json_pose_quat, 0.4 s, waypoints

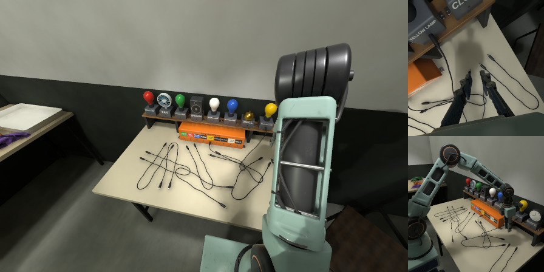R 573 -137 969, 17 -6 -98, -32 -95 0, 26. Base. Camera 1 151 1513, 72 14 -68, 19 -98 0
{"arm": {"position": [0.573, -0.137, 0.969], "rotation": [0.015, 0.983, -0.161, 0.087], "gripper": 0.026}, "base": [0.000, 0.000, 0.000]}

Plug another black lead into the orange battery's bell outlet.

{"arm": {"position": [0.541, -0.143, 0.873], "rotation": [0.023, 0.968, -0.237, 0.082]}}
